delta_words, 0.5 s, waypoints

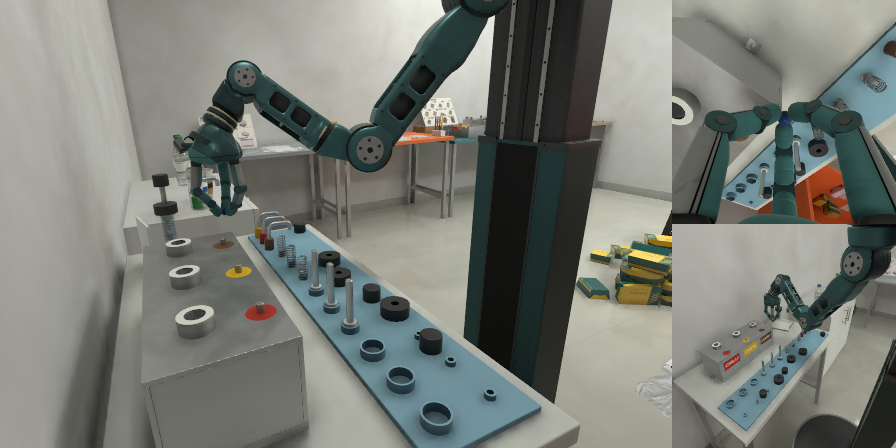R -228 200 733, 0 100 0, 82 0 57, 10, tips 0 -12 152, 12 7 152, -12 7 152. Base. Camera 376, -1 31 95, 100 4 0

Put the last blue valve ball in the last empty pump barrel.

R left 44 up 9 near 103 ccw 5 close 10t500506497i491495495m509495495 B500500500
